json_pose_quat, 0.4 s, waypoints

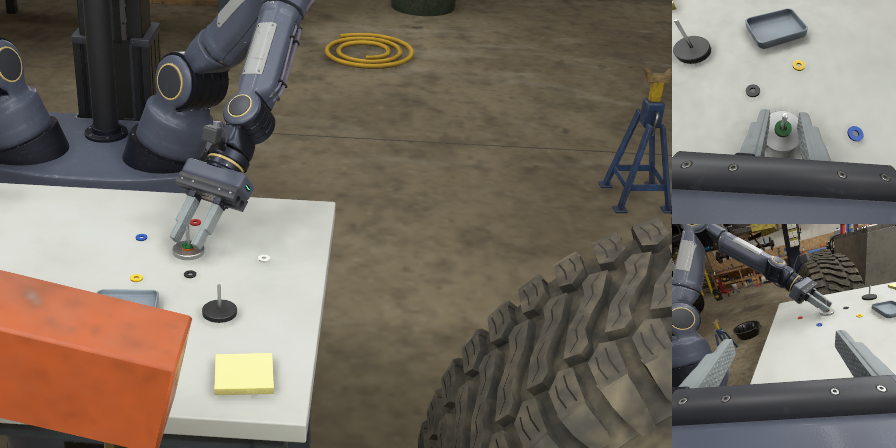R 460 -98 132, -11 99 -7, 99 10 -13, 110. L 549 280 27, 70 -34 -62, -44 -90 0, 30. Camera 1996 572 866, -87 -4 -48, -6 100 3
{"right": {"position": [0.460, -0.098, 0.132], "rotation": [0.536, -0.522, -0.513, -0.422], "gripper": 0.110}, "left": {"position": [0.549, 0.280, 0.027], "rotation": [0.099, 0.877, -0.202, 0.424], "gripper": 0.030}}

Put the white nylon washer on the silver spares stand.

{"left": {"position": [0.549, 0.282, 0.048], "rotation": [0.098, 0.877, -0.201, 0.425]}}
